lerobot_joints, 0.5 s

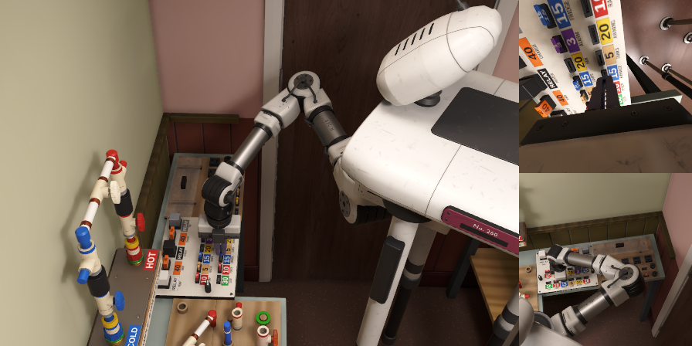R joints 40 104 -107 131 -90 67 145, 576 131 48, 0 0 -100, -84 -55 0, 4. Torso joints 618. Base. Camera -33 845 1156, 42 -62 -66, -82 -57 1
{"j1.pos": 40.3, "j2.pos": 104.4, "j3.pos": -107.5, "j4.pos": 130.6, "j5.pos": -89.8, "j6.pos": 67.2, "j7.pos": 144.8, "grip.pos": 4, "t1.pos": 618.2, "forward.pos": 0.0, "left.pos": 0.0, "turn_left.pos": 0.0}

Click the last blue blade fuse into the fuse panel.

{"j1.pos": 39.3, "j2.pos": 102.9, "j3.pos": -109.8, "j4.pos": 129.8, "j5.pos": -92.2, "j6.pos": 66.3, "j7.pos": 145.5, "grip.pos": 0, "t1.pos": 618.1, "forward.pos": 0.0, "left.pos": 0.1, "turn_left.pos": 0.0}
